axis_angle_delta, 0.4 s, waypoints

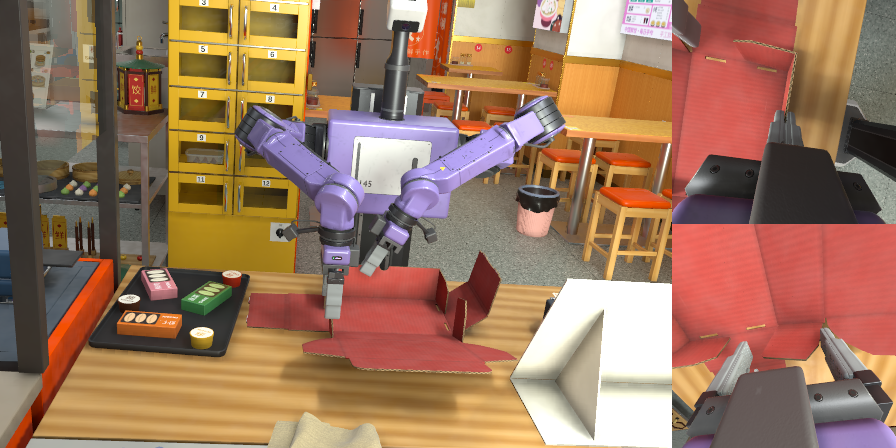R 625 -153 73, 2 0 -100, 100 3 2, 94. L 445 -69 73, 1 -46 -89, -100 -3 0, 2. Base. Camera 1853 -228 650, -95 6 -32, 3 100 8

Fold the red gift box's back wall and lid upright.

right position: -5.4 -0.2 1.9; rotation: 0.00 1.00 -0.02 1.3
left position: 0.1 0.0 -1.2; rotation: 0.34 0.62 -0.70 0.3; gripper: 0.0
base: 0.0 0.0 0.0
